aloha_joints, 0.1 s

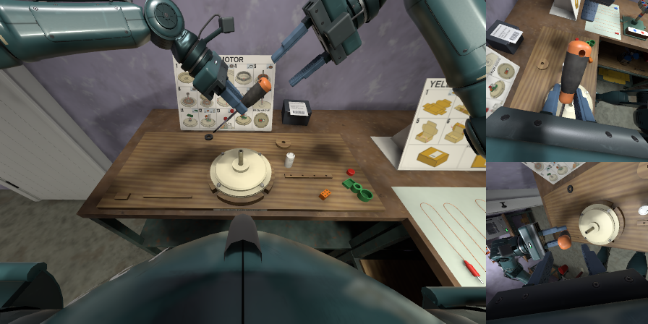R joints 88 39 -54 88 115 -89 58, 482 -92 342, 0 71 -71, -2 -71 -71, 55. L joints 113 33 -105 91 136 -54 -44, 487 3 256, 1 -67 -75, -100 0 -1, 26. Torso joints 388. Base. Head 0 48. Camera 108 0 464, 67 0 -74, 0 -100 0
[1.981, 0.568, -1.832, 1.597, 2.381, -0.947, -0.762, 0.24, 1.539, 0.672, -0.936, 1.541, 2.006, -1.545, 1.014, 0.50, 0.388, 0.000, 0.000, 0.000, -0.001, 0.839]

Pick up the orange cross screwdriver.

[1.979, 0.570, -1.832, 1.598, 2.380, -0.947, -0.765, 0.00, 1.540, 0.664, -0.970, 1.551, 2.003, -1.505, 1.006, 0.50, 0.389, 0.000, 0.000, 0.000, -0.002, 0.837]
